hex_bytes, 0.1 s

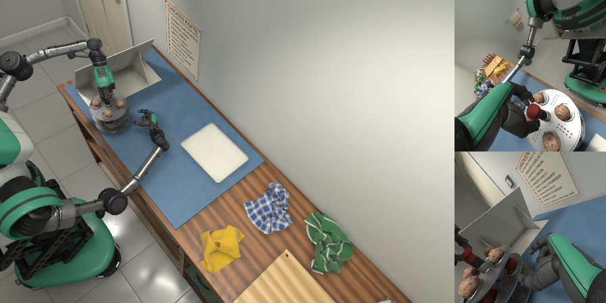R -280 1248 915, -91 24 35, 36 1 93, 30, tips 15 15 125, 15 78 126, 6 44 74, -10 40 66, -21 39 60. L -413 1133 940, 1 100 0, -33 1 94, 37, tips 15 -22 124, 24 -74 126, 7 -75 126, -10 -42 56, -22 -41 51. Base. Camera 1354, 11 85 51, 99 -13 0

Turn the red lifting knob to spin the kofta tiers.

800800800800800800ADE80080080080080080080080080080080080080080080080080080080080080079D7FF7F28017FA81380080080E7FF80180681380580B81E800800800
